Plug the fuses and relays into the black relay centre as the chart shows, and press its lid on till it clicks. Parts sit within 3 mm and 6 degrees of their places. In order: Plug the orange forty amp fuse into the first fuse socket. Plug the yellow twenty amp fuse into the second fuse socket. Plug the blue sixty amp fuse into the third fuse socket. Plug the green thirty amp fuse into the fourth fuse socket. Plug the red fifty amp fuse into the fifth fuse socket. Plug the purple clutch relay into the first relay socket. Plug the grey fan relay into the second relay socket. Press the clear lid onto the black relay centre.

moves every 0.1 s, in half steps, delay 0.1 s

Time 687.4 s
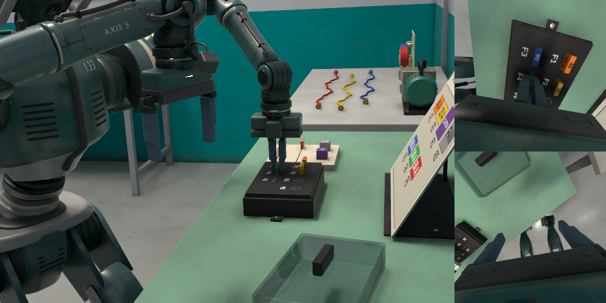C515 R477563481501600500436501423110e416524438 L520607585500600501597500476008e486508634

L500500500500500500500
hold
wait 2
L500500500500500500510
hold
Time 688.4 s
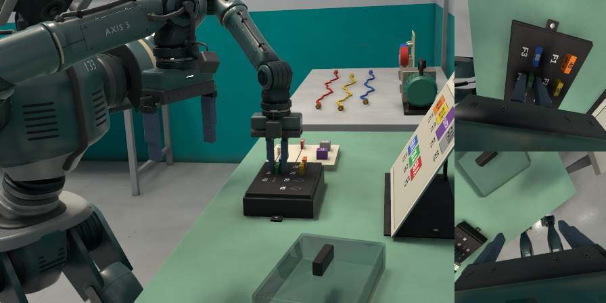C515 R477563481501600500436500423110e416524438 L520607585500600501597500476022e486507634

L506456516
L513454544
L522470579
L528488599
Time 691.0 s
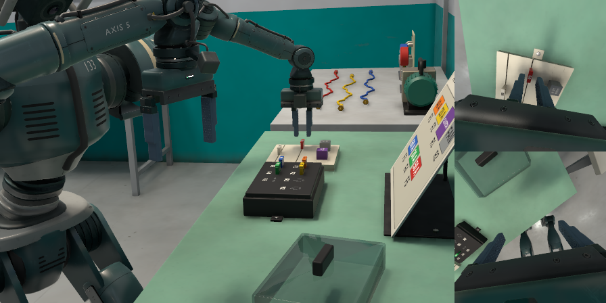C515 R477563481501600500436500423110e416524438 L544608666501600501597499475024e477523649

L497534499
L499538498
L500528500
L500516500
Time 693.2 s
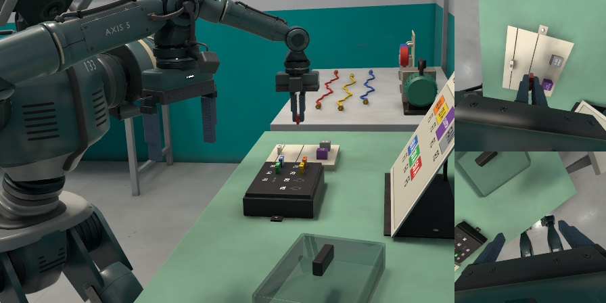C515 R477564481501600500436500423110e416524438 L539593650501600501597499476008e469511646

L472500396
L470500395
L469500393
L470500395
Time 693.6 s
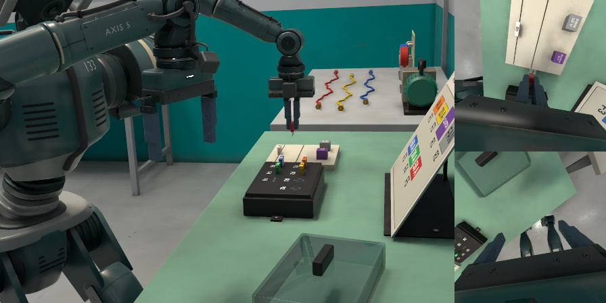C515 R477563481501600500436500423110e416524438 L533593628501600501597499476008e467505643

L472500396e517482479
L470500395e523484477
L470500395e528488477
L472500396e534494475
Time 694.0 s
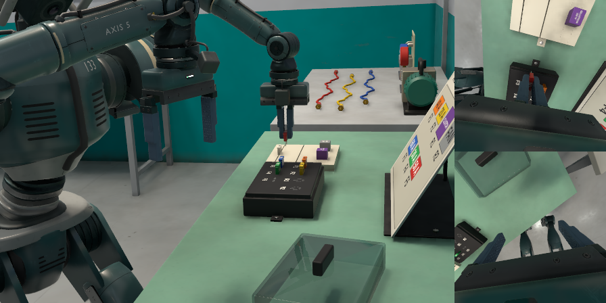C515 R477563481501600500436500423110e416524438 L527593606501600501597500476008e471501639

L473500395
L474502400
R500500500 L475506409
L481522431
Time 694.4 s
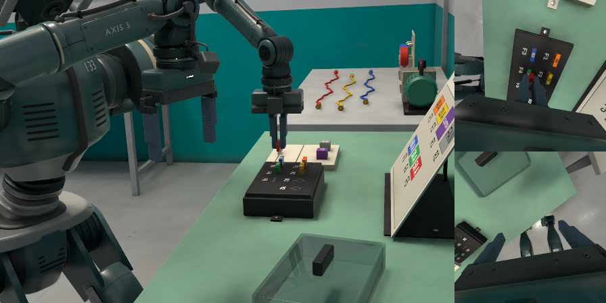C515 R477563481501600500436500423110e416524438 L521594584501600501597500476008e479500633

L488536453
L493536476
L499526491
L500514500
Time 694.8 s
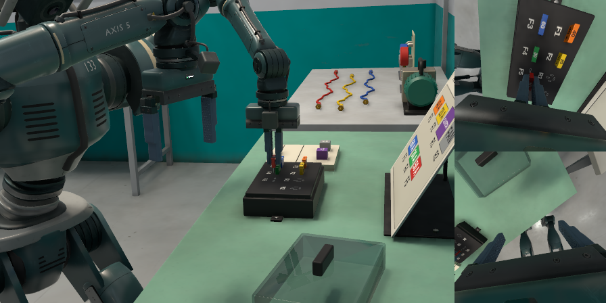C515 R477564481501600500436500423110e416524438 L518600573500600501597500476008e488503628

hold
hold
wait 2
L500502500
L497506499
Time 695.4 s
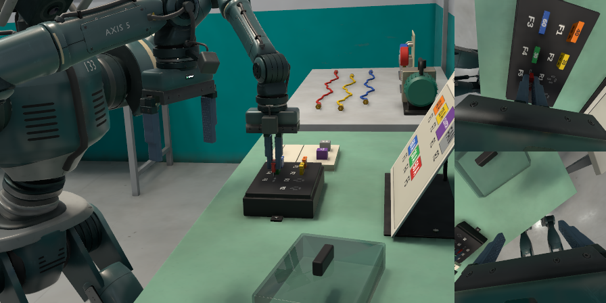C515 R477564481501600500436500423110e416524438 L518601573500600500597500476008e489503627

L496510501500502500500
L497510502
L500510500
L504510499
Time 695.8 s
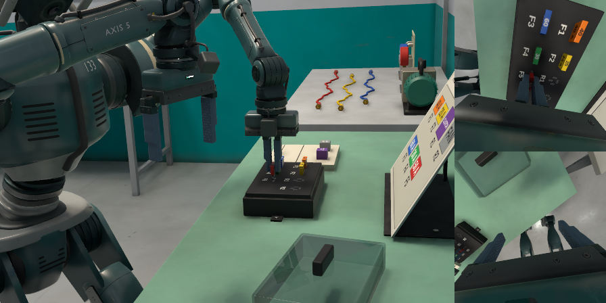C515 R477564481501600500436500423110e416524438 L517603573500600500597500475008e489504627

L508508497e509500492
L506510498
L503508501
L501510502
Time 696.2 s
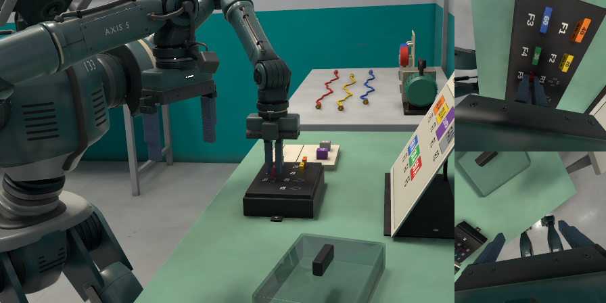C515 R477563481501600500436501423110e416524438 L517605573500600500597500475008e491504626

L501514502
L501516502
L501516502
L501518502
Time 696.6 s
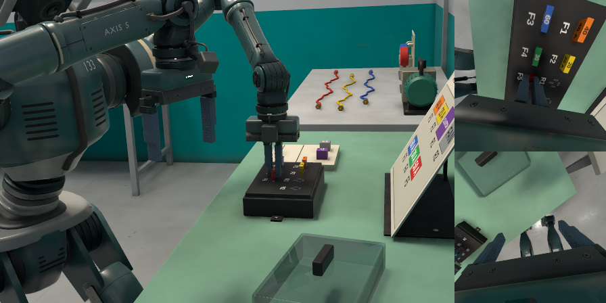C515 R477563481501600500436501423110e416524438 L517606573501600500597500475008e492505626

L501520502
L501522502
L501528502
L501532502
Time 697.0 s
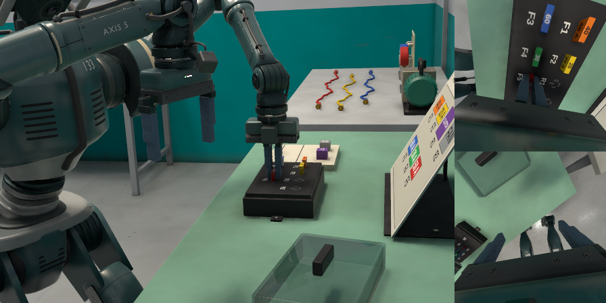C515 R476563481501600500436501423110e416524438 L517607573501600500597499475008e492505626

L503502501
hold
L503500501500500500500
hold
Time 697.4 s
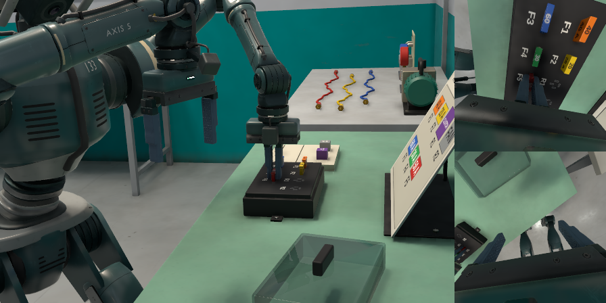C515 R477564481500600500436500423110e416524438 L517607573500600500597500475008e492505626

hold
hold
L500500500500500500500
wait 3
L500500500500500500510
hold
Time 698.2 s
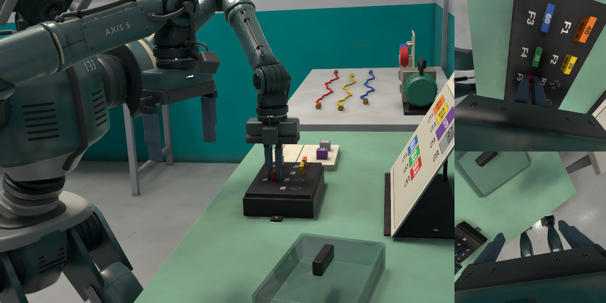C515 R477564481501600500436500423110e416524438 L517607573500600500597500475008e492505626

hold
hold
L501498502500500500506
L504476507
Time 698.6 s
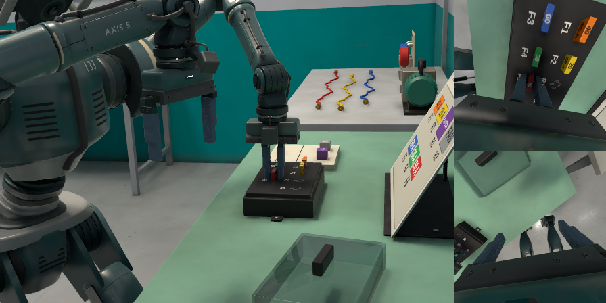C515 R477564481501600500436500423110e416524438 L517607573500600500597500475018e492505626

L508450516
L524452544
L540472574500500500520
L552490593
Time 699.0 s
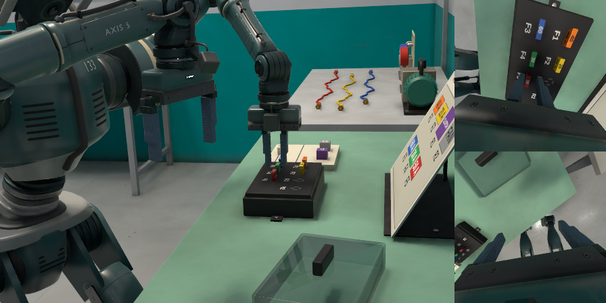C515 R477564481501600500436501423110e416524438 L520600577501600500597499475024e486503630

L553498597
L554500599
L553502597
L553502597502500499500
